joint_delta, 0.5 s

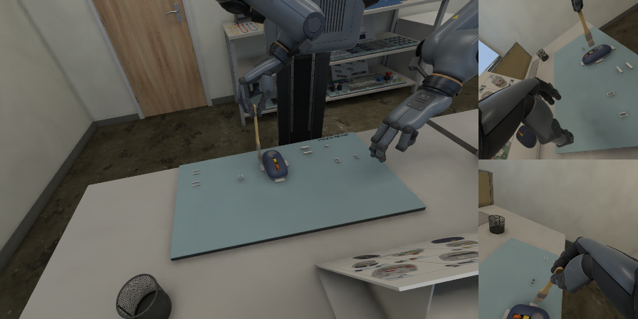R joints 117 52 -115 131 -92 96 4, 365 -181 966, 25 -11 -96, 5 -99 12, 0, tips 17 37 123, 24 52 125, 6 54 124, -14 43 56. L joints 87 86 -114 136 64 -20 17, 450 140 885, 0 0 -100, -49 87 0, 70, tips 17 -4 124, 28 -90 125, 6 -90 124, -13 -40 67. Torso joints 639. Base. Camera 914 -142 1259, -76 -14 -63, -7 99 -14

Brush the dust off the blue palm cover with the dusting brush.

R480347579421583532571500t503525489i499486494m500490494r500500500 L500499501501497498504500t500500500i500500500m500499501r500500500 B500500500
